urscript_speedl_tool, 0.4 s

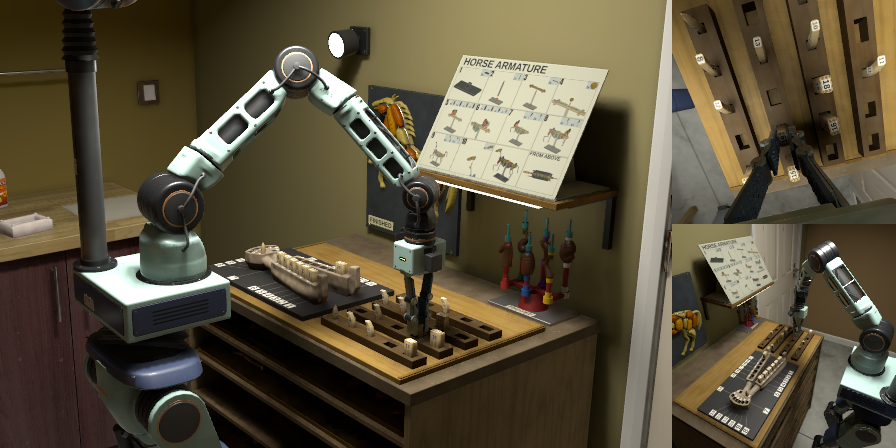R 176 708 1733, 1 100 0, 78 -1 63, 16. Base. Camera 767, 0 27 96, 100 -1 0

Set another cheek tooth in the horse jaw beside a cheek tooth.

speedl(in_tool([0.005, 0.002, -0.090, 0.00, 0.00, 0.00]), a=5)
rq_move(255)
set_base([0.000, 0.000, 0.000])
